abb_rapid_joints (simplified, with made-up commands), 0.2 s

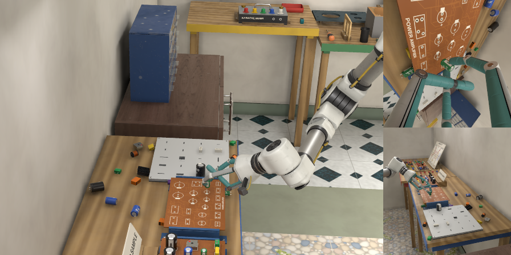R joints 19 30 -60 95 -20 -92 102, 565 -288 64, 54 -58 -61, 44 -43 79, 34, tips 0 46 164, 12 4 199, -11 5 198. Torso joints 523. Base. Camera 886 1218 1033, -15 -88 -45, -99 16 2
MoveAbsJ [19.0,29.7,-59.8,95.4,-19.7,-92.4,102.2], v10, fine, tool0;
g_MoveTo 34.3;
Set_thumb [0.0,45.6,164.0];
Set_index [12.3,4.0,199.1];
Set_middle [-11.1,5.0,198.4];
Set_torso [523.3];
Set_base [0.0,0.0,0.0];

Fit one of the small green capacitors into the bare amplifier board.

MoveAbsJ [18.7,29.2,-59.9,93.8,-20.5,-91.6,104.2], v40, fine, tool0;
g_MoveTo 19.2;
Set_thumb [0.0,45.3,164.5];
Set_index [-2.0,2.8,194.9];
Set_middle [2.5,2.9,194.3];
Set_base [0.0,0.1,0.0];
